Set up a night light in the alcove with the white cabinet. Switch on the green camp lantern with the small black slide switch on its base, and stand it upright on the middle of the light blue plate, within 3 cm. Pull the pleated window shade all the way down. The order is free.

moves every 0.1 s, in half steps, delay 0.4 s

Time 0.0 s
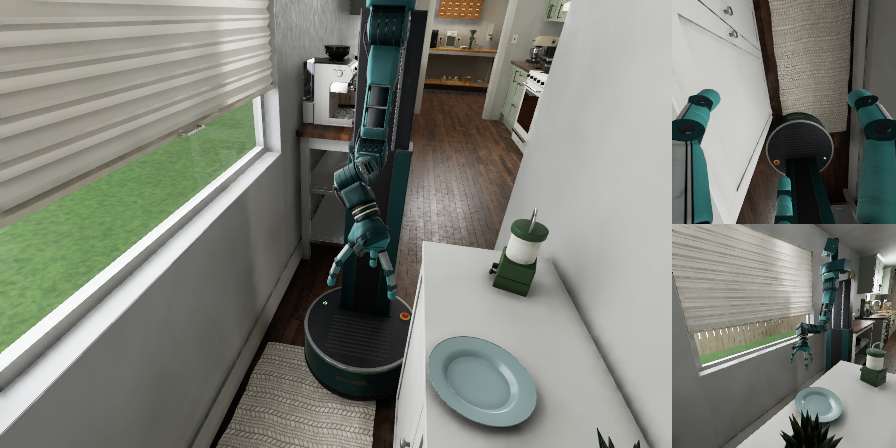C531 R524644423499599487433509574148t500416653i573542653m427542653e529594507

hold
Rt500508503i497498502m503498502
Rt500538510i483490507m517490507
Rt500570507i464479510m536479510
Rt500591489i454473507m546473507
Rt500577476i459476502m541476502
Rt500544479
Ri495497500m505497500
Rt500505496i499500499m501500499
Rt500494504i495497492m505497492
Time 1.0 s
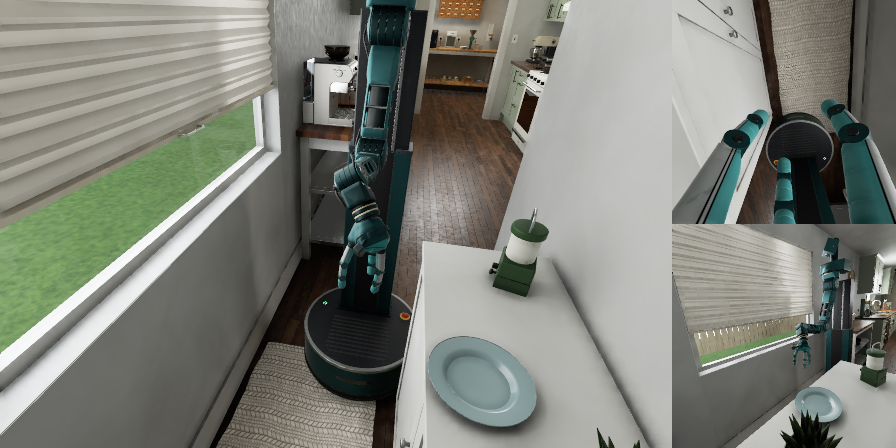C531 R524644423499599487433509574038t500502656i534520663m466520663e529594507

Rt500484509i491495474m509495474
Rt500472514i498499457m502499457
Rt500479509i504503464m496503464
Rt500479509i505503475m495503475
Rt500489504i503502492m497502492
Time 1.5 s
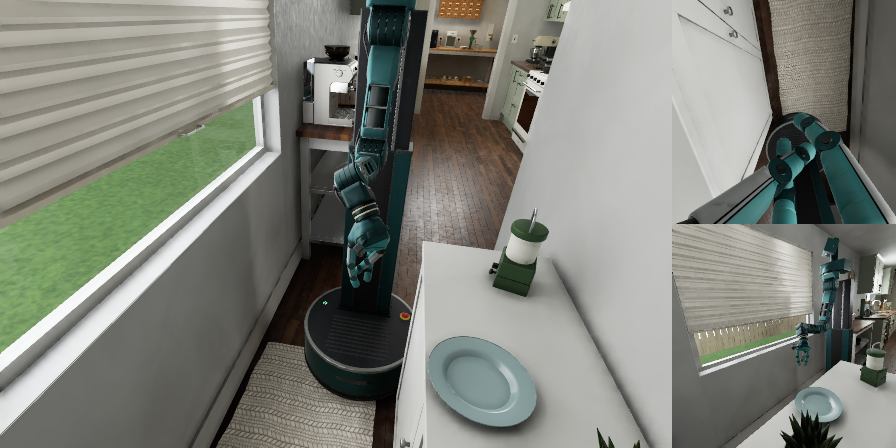C531 R524644423499599487433509574024t500527642i514508657m486508657e529594507

Rt500495501i502501496m498501496
hold
R485494499497500501500i500500497m500500497
R465484497494502504500
R437472498489502507500
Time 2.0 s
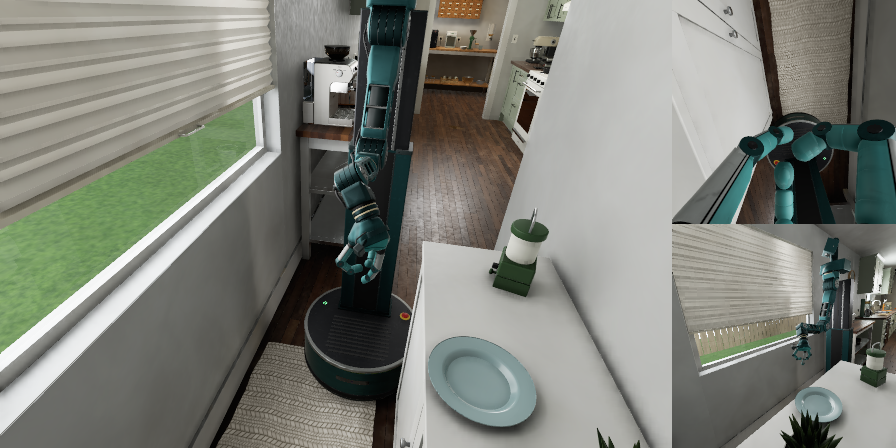C531 R524644423499599487433509574011t500502652i517510616m483510616e529594507

R416462499485502512500
R401454505483504513500
R393448511482504515500
R391446519483504520500
R393446525484504522500
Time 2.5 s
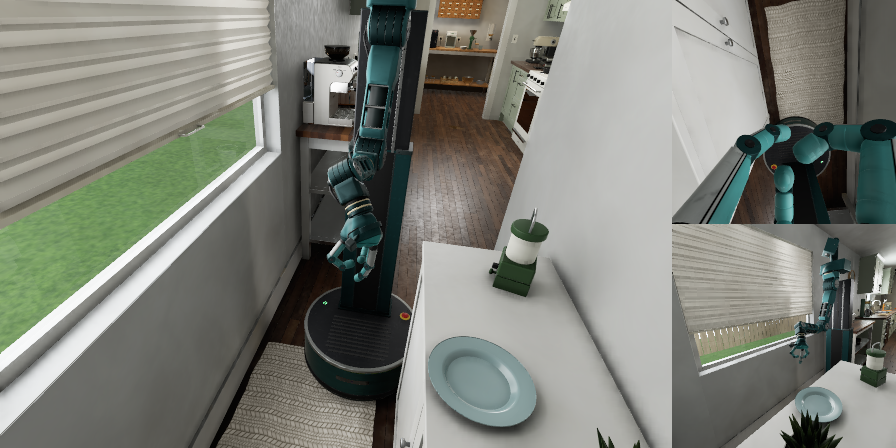C531 R514639422495598481433511574010t500500653i517510612m483510612e527594508

R393446532486504523500
R394446539486506523500
R398446546488506523500
R402446554490506524500
R404446561491504527500
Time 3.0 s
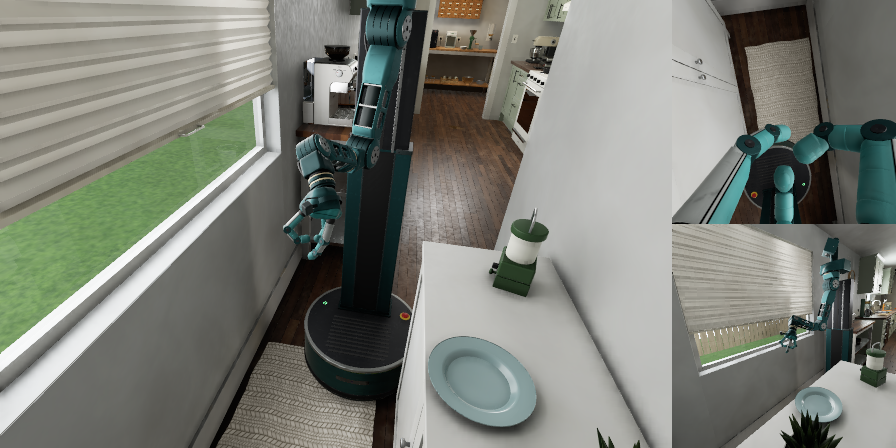C531 R485625427479592467434512574010t500500653i517510612m483510612e521595511

R408448567493504527500
R415450573495506528500
R419450579498508527500
R424450584499506527500
R429452588499506527500
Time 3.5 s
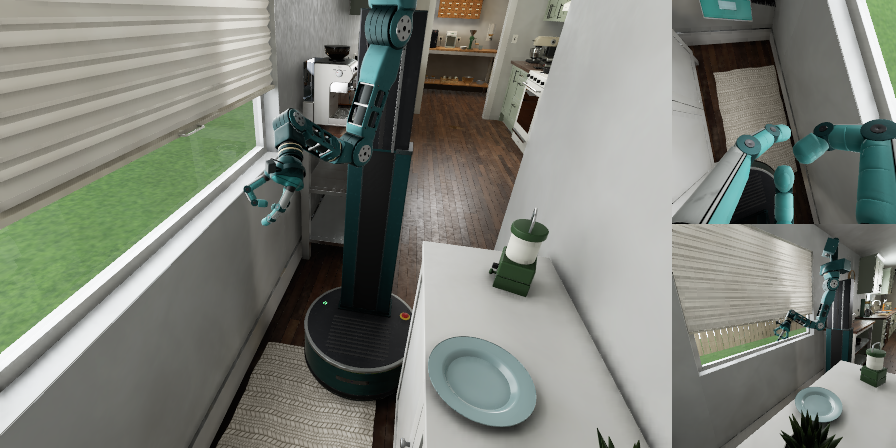C531 R458610440458580458435505576010t500500653i517510612m483510612e516595516

R435454594501506528500
R442456599505508529500
R446458604508508528500
R454460607508506528500
R462458609510506527500
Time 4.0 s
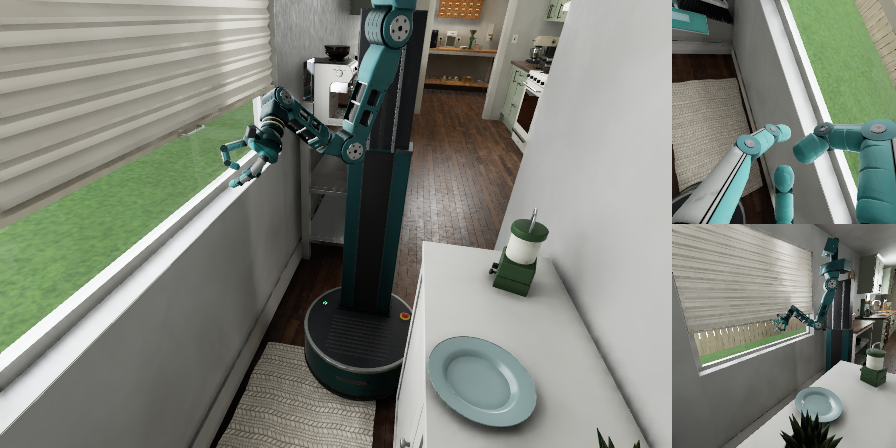C531 R437596463437566459440492579010t500500653i517510612m483510612e512595523

R469458612512508527500
R467456599511508523500
R464456577510506516500
R463458549507504511500
R465468522
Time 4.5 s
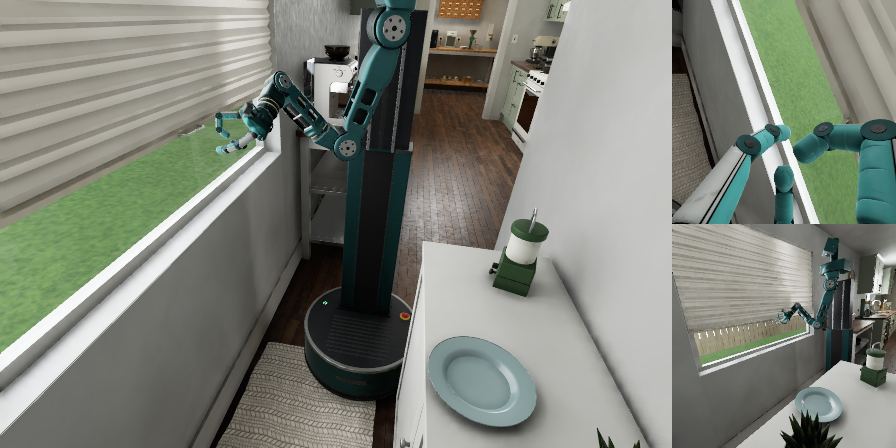C531 R424584492420550467449471581010t500500653i517510612m483510612e510595531

R477480507
R489492501
hold
hold
R497500501
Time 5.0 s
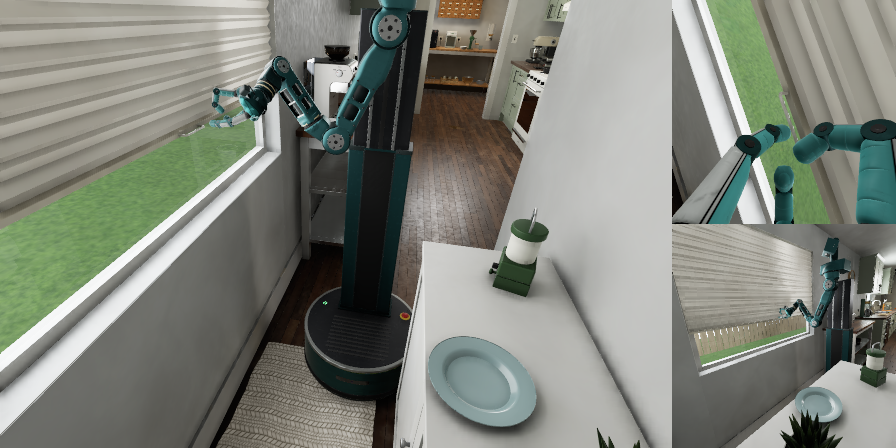C531 R415574507414542472455461580010t500500653i517510612m483510612e501591535

R478504510
R456508517
R445516520
R447522520498498499500
R468534513
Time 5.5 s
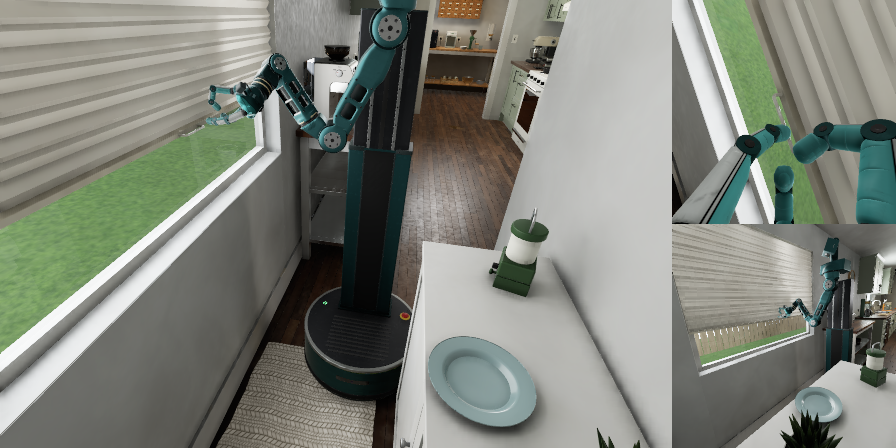C531 R413574507414542473455461581010t500500653i517510612m483510612e499590535

R490546505
R503564499
R503582499502502501500
R500594500
R500598500
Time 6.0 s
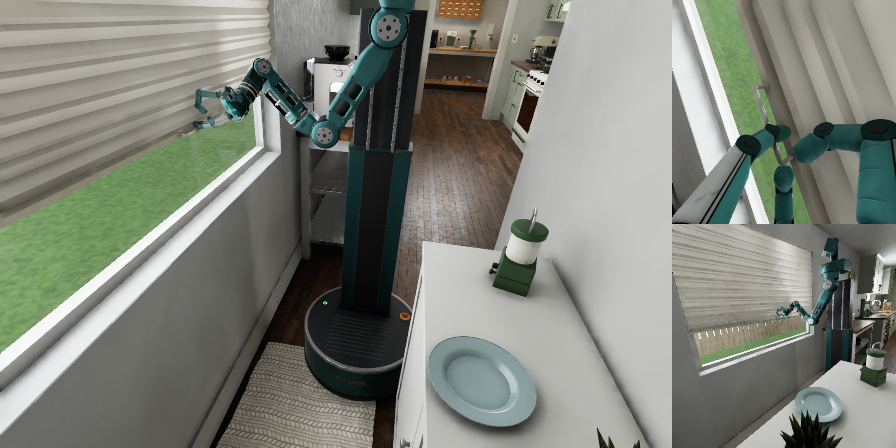C531 R402580511414542471454462581010t500500652i517510612m483510612e497589537

R500598500
R500598500
R500598500t500498501
R503598499
R503596499
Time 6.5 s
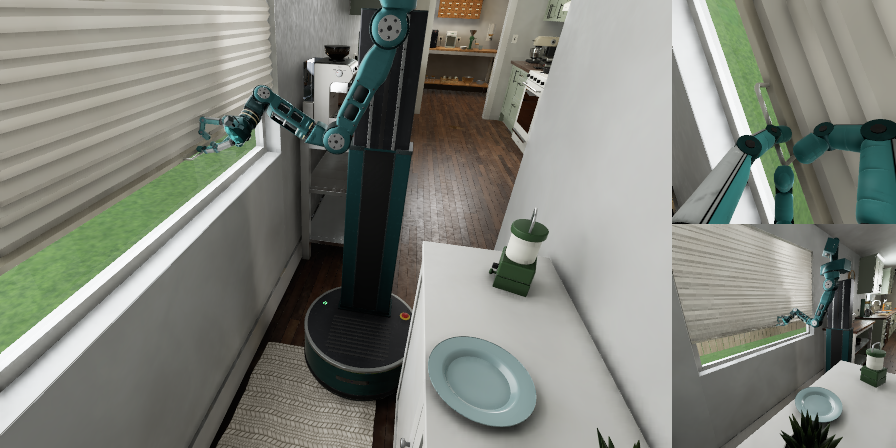C531 R402601511413542472455461581010t500501652i517510612m483510612e506593536

R503598499t500497501
R501596498t500497502
R501594498t500497502
R503592499t500496502
R501586498t500496502
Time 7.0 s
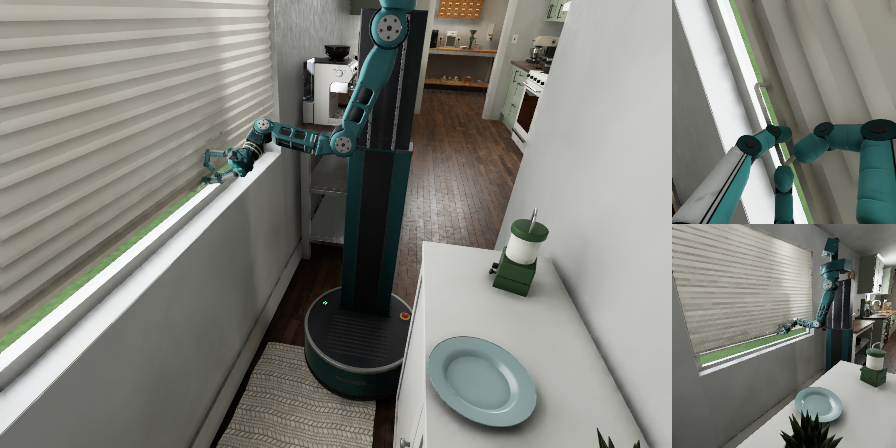C531 R402626511413542472456461581010t500501652i517510612m483510612e509594535

R501570498
R501552498t500496502
R502528501
R502510501
R502510501t500495503
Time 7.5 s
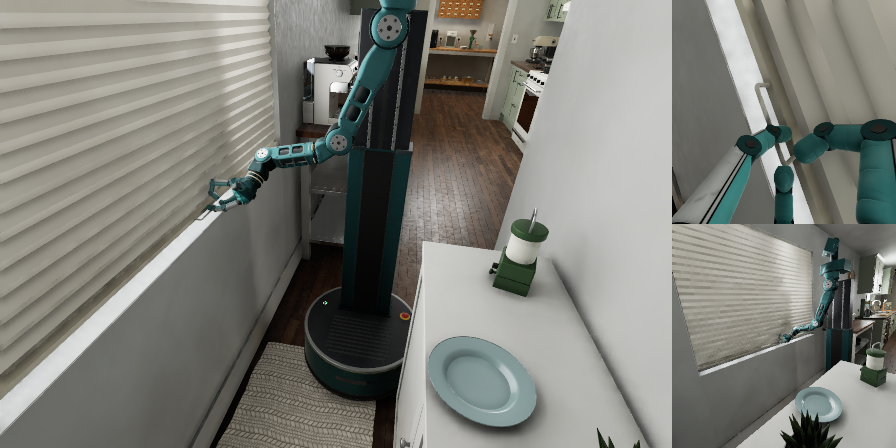C531 R402650511413542472456461581010t500501652i517510612m483510612e503592536

Rt500494503
R504506499
R518490497
R535472489501496498500t500493503
R553458467504488501500
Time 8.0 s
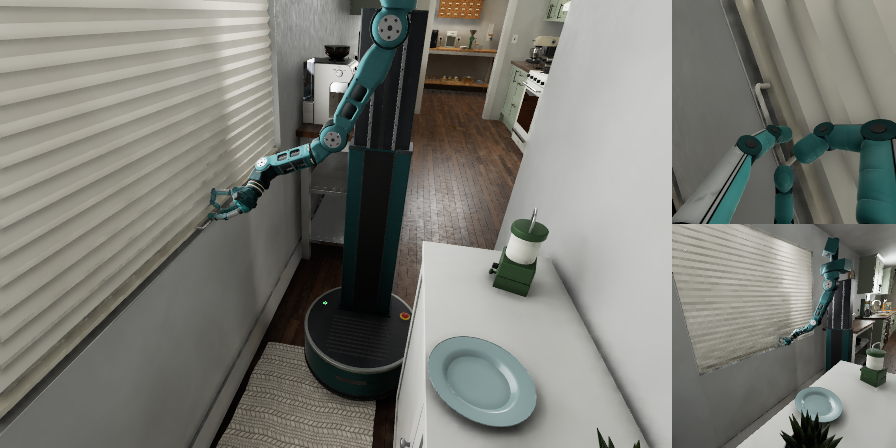C531 R402654511413541472456461581011t500502652i517510612m483510612e501591536

R566458442506480502500t500502499
R568474415509468503500t500505498
R562488396513458506500
R560498389515452507500
R566502391515450507500
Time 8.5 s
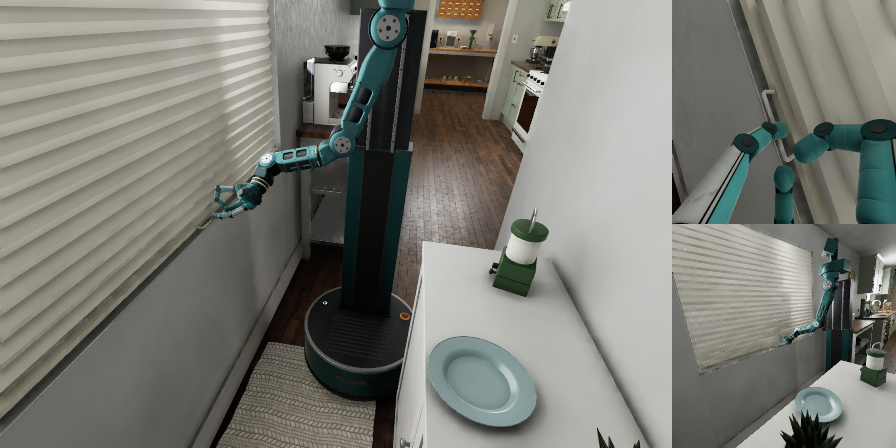C531 R410648506415543468451460577013t500495655i517510612m483510612e515596534

R574504396515450507500
R583504401515448507500
R590502408514448509500
R594504413514446509500
R600504421514446509500
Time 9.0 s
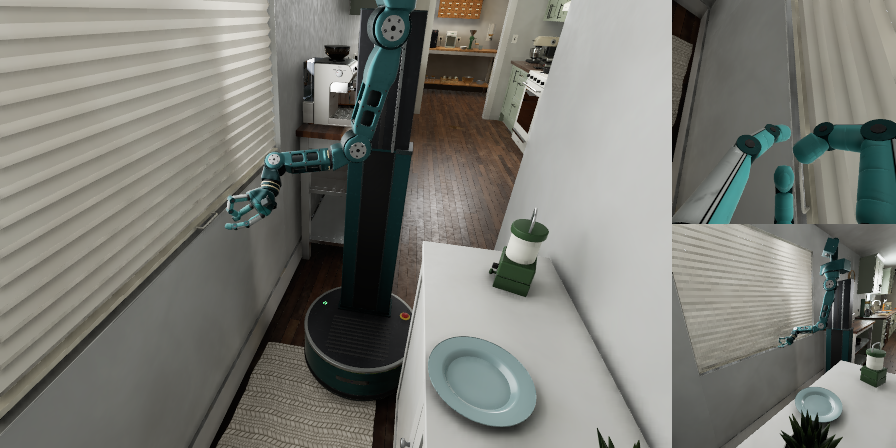C531 R428646478431544443428449547010t500500653i517510612m483510612e520597530

R602504426512446508500
R609502433511444510500
R612500440513444511500
R614500449513444513500
R616500456510444514500
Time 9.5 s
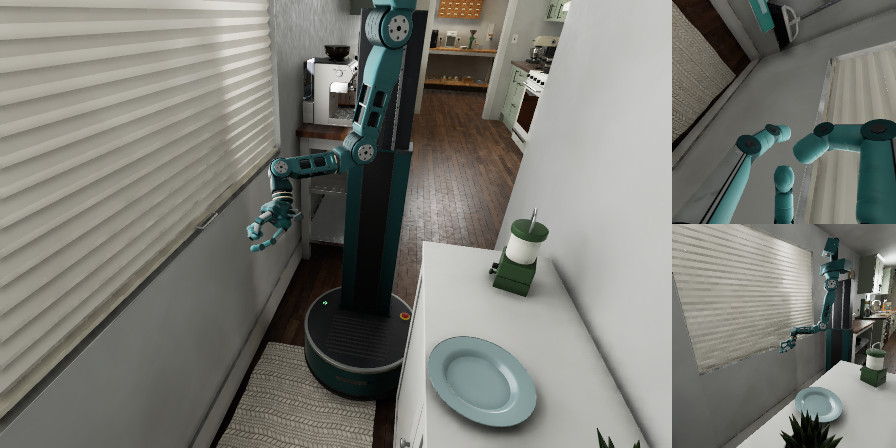C531 R455648454460549422421439502010t500500653i517510612m483510612e523598526

R615496464510444514500
R615494471508444515500
R613492476507444517500
R611492482504444518500
R611488490504444518500
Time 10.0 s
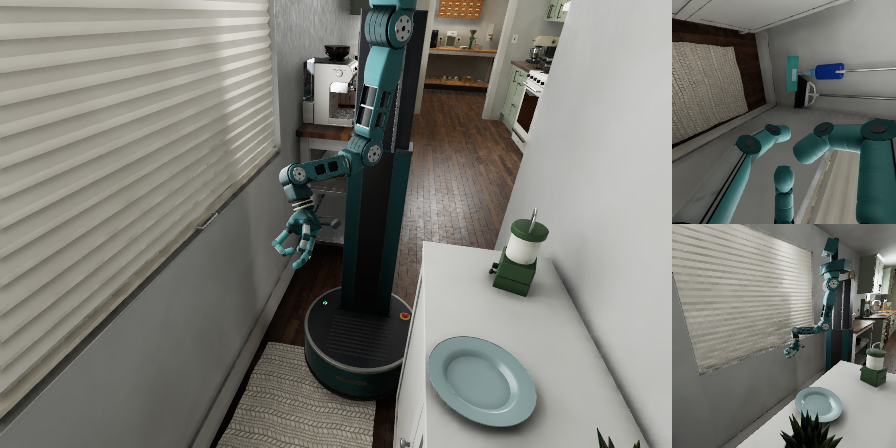C531 R486648439496556417440433457010t500500653i517510612m483510612e527598524

R609486496502446520500
R608484500499446521500
R606480504498446520500
R603476507496446520500
R600474510493446521500
